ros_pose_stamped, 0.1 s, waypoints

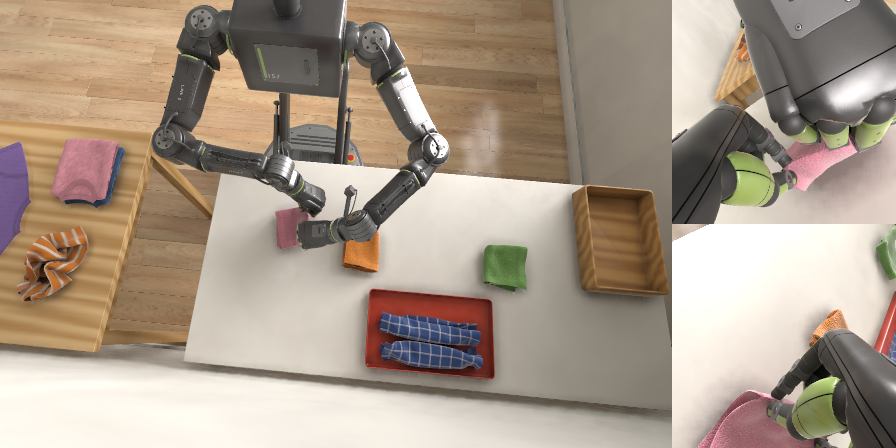R 425 78 76, 23 -21 -95, -11 96 -25, 0, tips 15 35 125, 17 51 125, 6 45 63, -10 43 56, -22 42 51. L 510 89 75, 0 -22 -97, -11 97 -22, 0, tips 14 -44 124, 16 -60 126, 7 -45 63, -10 -43 56, -22 -42 51. Base. Camera 782 202 1125, -29 -3 -96, -11 99 0
right_pose: {position: {x: 0.4253, y: 0.0782, z: 0.0755}, orientation: {x: -0.070, y: 0.985, z: -0.117, w: 0.110}}
right_gripper: {position: 0.0000}
right_thumb: {thumb_x: 0.0149, thumb_y: 0.0353, thumb_z: 0.1245}
right_index: {index_x: 0.0170, index_y: 0.0506, index_z: 0.1253}
right_middle: {middle_x: 0.0064, middle_y: 0.0448, middle_z: 0.0628}
right_ring: {ring_x: -0.0102, ring_y: 0.0428, ring_z: 0.0557}
right_little: {little_x: -0.0220, little_y: 0.0418, little_z: 0.0509}
left_pose: {position: {x: 0.5100, y: 0.0893, z: 0.0746}, orientation: {x: 0.053, y: -0.992, z: 0.113, w: 0.004}}
left_gripper: {position: 0.0000}
left_thumb: {thumb_x: 0.0135, thumb_y: -0.0436, thumb_z: 0.1238}
left_index: {index_x: 0.0159, index_y: -0.0598, index_z: 0.1258}
left_middle: {middle_x: 0.0066, middle_y: -0.0450, middle_z: 0.0630}
left_ring: {ring_x: -0.0100, ring_y: -0.0432, ring_z: 0.0558}
left_little: {little_x: -0.0219, little_y: -0.0416, little_z: 0.0512}
base: {forward: 0.0000, left: 0.0000, turn_left: 0.000}

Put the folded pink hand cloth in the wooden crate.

right_pose: {position: {x: 0.4249, y: 0.0823, z: 0.0905}, orientation: {x: -0.070, y: 0.984, z: -0.122, w: 0.109}}
right_thumb: {thumb_x: 0.0188, thumb_y: 0.0684, thumb_z: 0.1087}
right_index: {index_x: 0.0226, index_y: 0.0206, index_z: 0.1077}
right_middle: {middle_x: 0.0064, middle_y: 0.0445, middle_z: 0.0634}
right_ring: {ring_x: -0.0106, ring_y: 0.0424, ring_z: 0.0560}
right_little: {little_x: -0.0214, little_y: 0.0411, little_z: 0.0512}
left_pose: {position: {x: 0.5097, y: 0.0935, z: 0.0944}, orientation: {x: 0.053, y: -0.992, z: 0.111, w: 0.007}}
left_thumb: {thumb_x: 0.0192, thumb_y: -0.0735, thumb_z: 0.1077}
left_index: {index_x: 0.0221, index_y: -0.0266, index_z: 0.1090}
left_middle: {middle_x: 0.0066, middle_y: -0.0451, middle_z: 0.0631}
left_ring: {ring_x: -0.0104, ring_y: -0.0428, ring_z: 0.0558}
left_little: {little_x: -0.0211, little_y: -0.0406, little_z: 0.0525}
base: {forward: 0.0000, left: -0.0001, turn_left: 0.000}
